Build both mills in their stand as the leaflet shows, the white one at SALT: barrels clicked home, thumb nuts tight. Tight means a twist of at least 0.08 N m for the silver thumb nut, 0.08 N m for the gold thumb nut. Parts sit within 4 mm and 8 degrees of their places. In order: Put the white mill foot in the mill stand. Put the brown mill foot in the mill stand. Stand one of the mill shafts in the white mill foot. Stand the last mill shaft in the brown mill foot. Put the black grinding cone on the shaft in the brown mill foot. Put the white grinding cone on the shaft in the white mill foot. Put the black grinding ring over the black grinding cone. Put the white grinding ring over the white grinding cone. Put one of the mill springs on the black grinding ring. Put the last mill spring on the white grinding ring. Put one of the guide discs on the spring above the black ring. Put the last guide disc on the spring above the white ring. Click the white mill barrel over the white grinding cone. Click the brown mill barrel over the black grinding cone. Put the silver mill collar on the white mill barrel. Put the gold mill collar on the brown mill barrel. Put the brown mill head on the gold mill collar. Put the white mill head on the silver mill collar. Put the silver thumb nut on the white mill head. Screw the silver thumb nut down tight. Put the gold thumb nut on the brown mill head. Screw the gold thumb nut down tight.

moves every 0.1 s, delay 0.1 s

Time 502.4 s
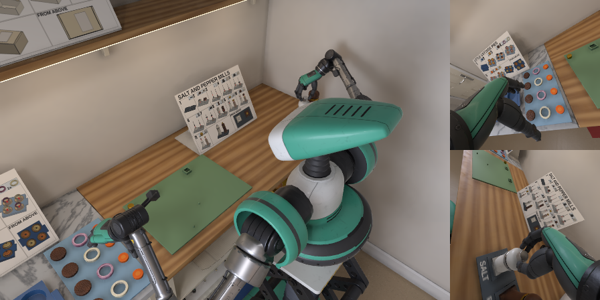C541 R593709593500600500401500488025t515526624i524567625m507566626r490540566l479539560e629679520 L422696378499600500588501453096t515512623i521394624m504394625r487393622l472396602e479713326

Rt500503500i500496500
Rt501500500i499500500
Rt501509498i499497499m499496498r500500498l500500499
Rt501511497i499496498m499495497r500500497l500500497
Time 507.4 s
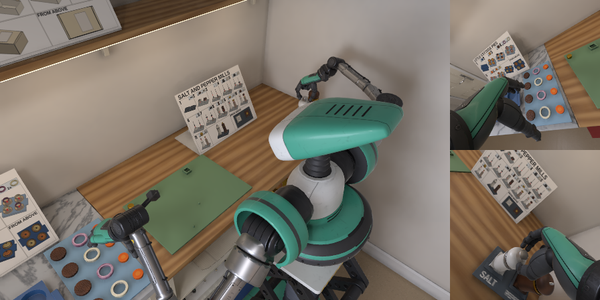C541 R593709593500600501407500537033t514522624i523571625m506571626r490541566l479539560e645672509 L422696378499600500588501453096t515512623i521394624m504394625r487393622l472396602e479712326

R499501499499464500500
R498501498498483500500
R501500498499496499500
hold
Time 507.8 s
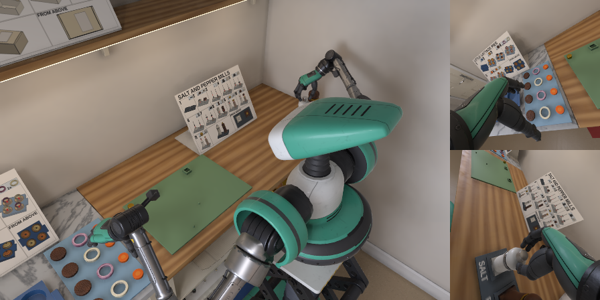C541 R592710593499600500401499488033t514522624i523571625m506571626r490541566l479539560e629680520 L422696379499600500588501453096t515512623i521394624m504394625r487393622l472396602e479712326

hold
hold
Rt501501500m500498500
Rt501505500i500496500m500495500
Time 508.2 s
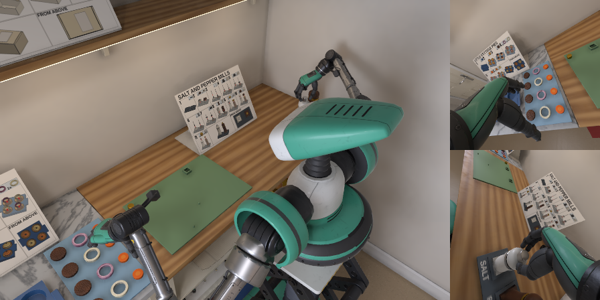C541 R593710593500600500401500488033t514522624i523571625m506571626r490541566l479539560e628680520 L422696378499600500588501453096t515512623i521394624m504394625r487393622l472396602e479712326

Rm500495500
Rt500504500i500496500m500495500
R500499500t500504500i500496500m500496500
Ri500496500
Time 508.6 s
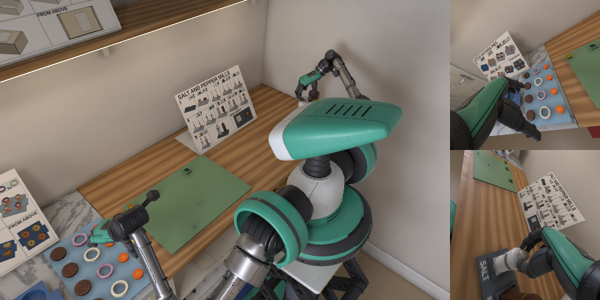C541 R593710593500600500401500488025t515527624i523567625m506566626r490541566l479539560e628680520 L422696378499600500588501453096t515512623i521394624m504394625r487393622l472396602e479712326

Rt500501500i500499500m500498499
Rt501512496i499496498m500493497r500500498l500501498
R500500500500501500500t502520493i499492497m500490495r500500497l501500497
R501500500500515500500m500491496l501501497
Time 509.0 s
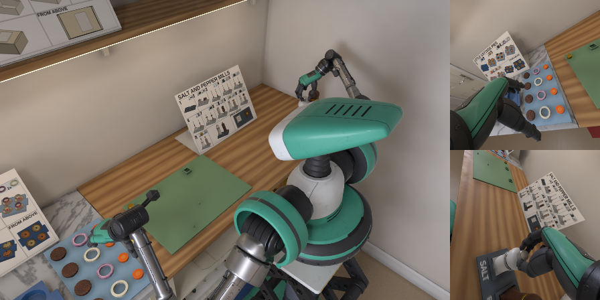C541 R593709593500600500401500488019t516529624i523564625m506563625r490541566l479539559e628679520 L422696378499600500588501453096t515512623i521394624m504394625r487393622l472396602e479712326

R501499500501534500500i499492498m500490496r500500497l501501497
R501498499501546500500t501519494i499491498r500500497
R500498498500549500500m499489496r500500497l500500498e541467467
R499498499500550501500t501518494m499490496r500500497l500500498
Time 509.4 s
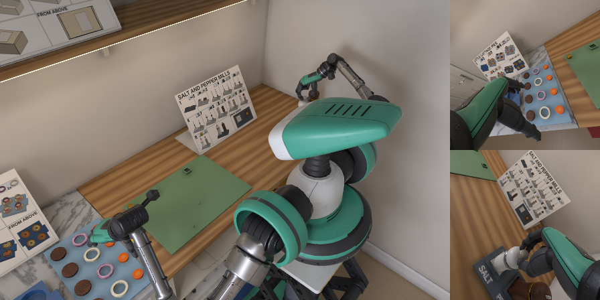C541 R593710593501600500404501528016t516531623i524563625m506563625r490541562l479540555e643674511 L422696379499600500588501453096t515512623i521394624m504394625r487393622l472396602e479712326

R499499500501549501500t501516495i498493498l500500498
R499500500501548500500t501514496i499494498m500492497r500501497l500501498
R500499500501548500500t501512496i499495498m500493497l500501498
R500499501501548500500t501511497i499496499m500494498
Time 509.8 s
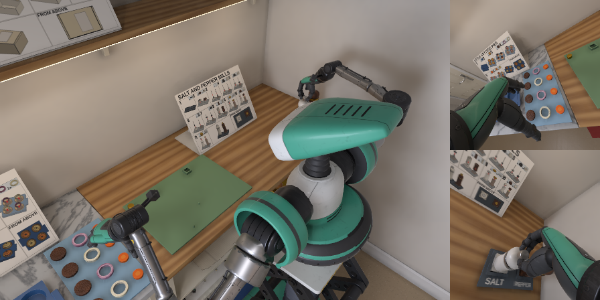C541 R592710592500600499445501583016t515531624i523563625m506562625r490541558l479540553e651663502 L422696378499600500588501453096t515512623i521394624m504394625r487393622l472396602e479712326

R500499502501549500500r499501499l500501499
R499499502501550500500
R499499501500550500500
R500499501500550499500r500501499
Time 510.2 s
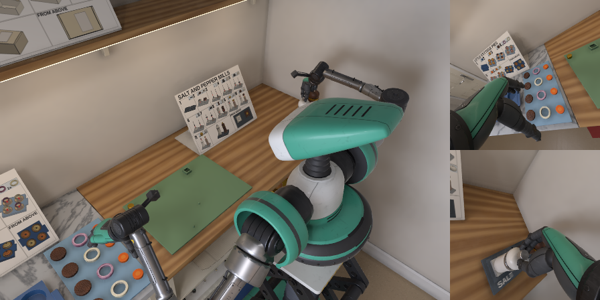C541 R592710593499600500512500599017t515531624i523563625m506563625r490542557l478542551e648664505 L422696378499600500588501453096t515512623i521394624m504394625r487393622l472396602e479712326

R502500501500551499500
R500501499499540499500t501511497
R499500498499520499500t501510497
hold
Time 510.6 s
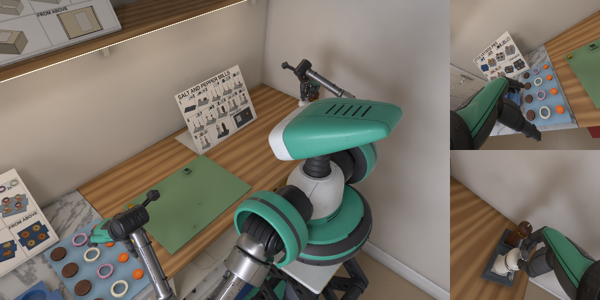C541 R593709594499600501571500571017t515531624i523563625m506563625r490543556l478542551e634684517 L422696379499600500588501453096t515512623i521394624m504394625r487393622l472396602e479713326

R501500499
hold
hold
Rt500505499i500498499m500497499
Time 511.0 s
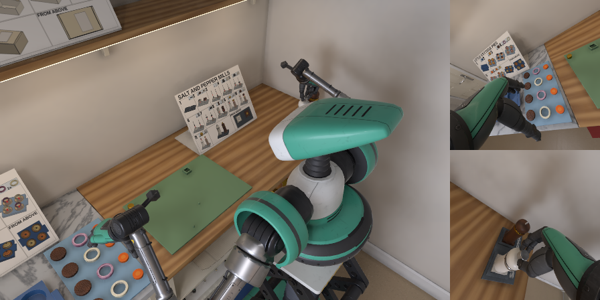C541 R593709593500600501574500567017t515531624i523563625m506562625r490543556l478542551e632685517 L422696378499600500588501453096t515512623i521394624m504394625r487393622l472396602e479713326

Rt500500501i500501500m500499500
Rt500499500m500501500
Rt500499499i500502500m500502499
Rt500498499i500502500m500503499
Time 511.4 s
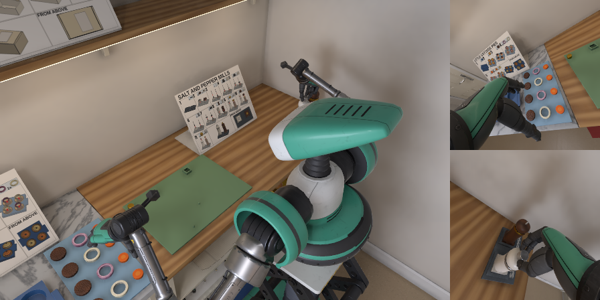C541 R592710593500600500574500567020t515529625i523564625m506563626r490543556l478542551e632685518 L422696378499600500588501453096t515512623i521394624m504394625r487393622l472396602e479713326

Rt500498500i500503500m500503500
Rt500495500i500505500m500506500r500500503l501498502
Rr500499504l500499503
Rt500496500r500498507l501498505
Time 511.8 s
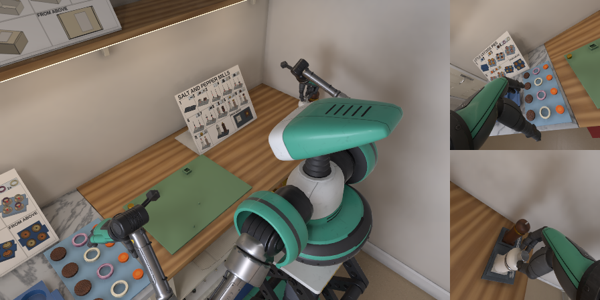C541 R592709593500600500574500567026t515526624i523568625m506567625r490543557l478541552e632685518 L422696378499600500588501453096t515512623i521394624m504394625r487393622l472396602e479713326

Ri500502500l500499504
R501500500500490500500r500501503
R501500500500471500500r500500502l500500502
R500499499500456500500r500500502
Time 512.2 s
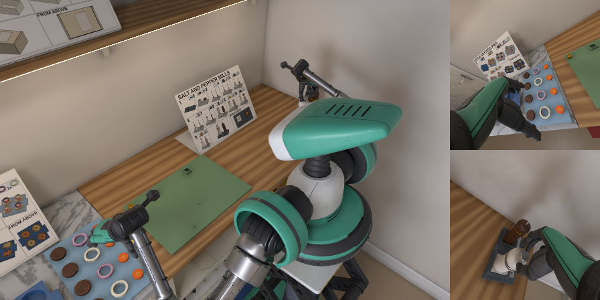C541 R592710593500600500573500568033t515523624i523571625m506571625r490541563l478540557e633684517 L422696378499600500588501453096t515512623i521394624m504394625r487393622l472396602e479713326

R499497498500450501500r500499502l500500502e537440469
R499498498500449501500
R501499499500450501500
R501500500500451501500l501500501
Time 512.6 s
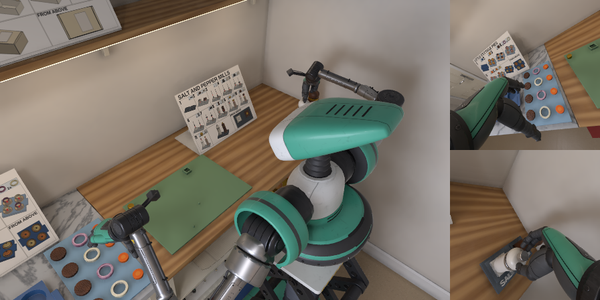C541 R592710593501600500520500598034t515522624i523572625m506571625r490541565l478539559e648664506 L422696378499600500588501453096t515512623i521394624m504394625r487393622l472396602e479712326

R501499500500452502500
R501499500500452501500
R501499500500452501500
R501500500500452501500
